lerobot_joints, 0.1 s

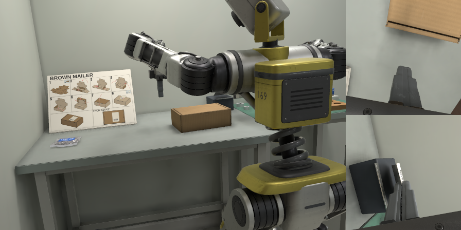R joints 97 33 -124 83 -15 -34 40, 699 -156 133, 95 24 -19, 20 0 98, 0. L joints 111 27 -115 60 114 -87 -61, 572 223 163, 0 0 -100, -100 -1 0, 0. Torso joints 338. Base. Camera -759 492 386, 95 -23 -23, -25 -97 -7
{"right_j1.pos": 96.8, "right_j2.pos": 33.0, "right_j3.pos": -124.3, "right_j4.pos": 82.6, "right_j5.pos": -15.0, "right_j6.pos": -34.0, "right_j7.pos": 39.7, "right_grip.pos": 0, "left_j1.pos": 110.7, "left_j2.pos": 27.0, "left_j3.pos": -115.2, "left_j4.pos": 59.6, "left_j5.pos": 113.6, "left_j6.pos": -86.5, "left_j7.pos": -61.4, "left_grip.pos": 0, "t1.pos": 337.9, "forward.pos": 0.0, "left.pos": 0.0, "turn_left.pos": 0.0}

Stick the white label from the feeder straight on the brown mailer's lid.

{"right_j1.pos": 100.8, "right_j2.pos": 34.1, "right_j3.pos": -124.6, "right_j4.pos": 93.3, "right_j5.pos": -7.7, "right_j6.pos": -41.0, "right_j7.pos": 33.6, "right_grip.pos": 0, "left_j1.pos": 110.7, "left_j2.pos": 27.0, "left_j3.pos": -115.2, "left_j4.pos": 59.6, "left_j5.pos": 113.6, "left_j6.pos": -86.6, "left_j7.pos": -61.4, "left_grip.pos": 0, "t1.pos": 337.2, "forward.pos": 0.0, "left.pos": 0.0, "turn_left.pos": 0.0}
